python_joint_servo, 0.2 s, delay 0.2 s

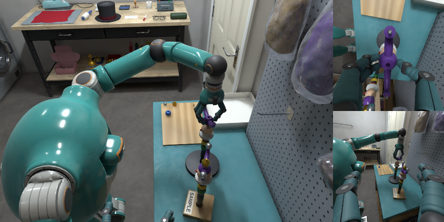R joints 15 46 61 127 -43 89 -120, 266 -306 411, 32 95 -7, 94 -31 13, 126, tips 0 -75 146, 12 74 147, -12 74 147. L joints 113 51 -72 83 -76 98 63, 523 113 300, 0 -1 -100, 100 9 0, 34, tips 0 26 145, 12 -26 147, -12 -24 146. Torso joints 456. Base. Camera 323 -564 934, 4 76 -65, 100 -6 -1
right.servo_j([0.266, 0.794, 1.072, 2.212, -0.744, 1.557, -2.097])
right.gripper.move(0.126)
right.move_thumb(0.000, -0.075, 0.146)
right.move_index(0.012, 0.074, 0.147)
right.move_middle(-0.012, 0.074, 0.147)
left.servo_j([1.968, 0.889, -1.260, 1.444, -1.322, 1.719, 1.103])
left.gripper.move(0.034)
left.move_thumb(0.000, 0.026, 0.145)
left.move_index(0.012, -0.026, 0.147)
left.move_middle(-0.012, -0.024, 0.146)
torso.move(0.456)
base.move(0.000, 0.000, 0.000)

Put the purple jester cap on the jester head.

left.servo_j([1.936, 0.891, -1.269, 1.472, -1.342, 1.686, 1.114])
left.gripper.move(0.021)
left.move_thumb(0.000, 0.025, 0.145)
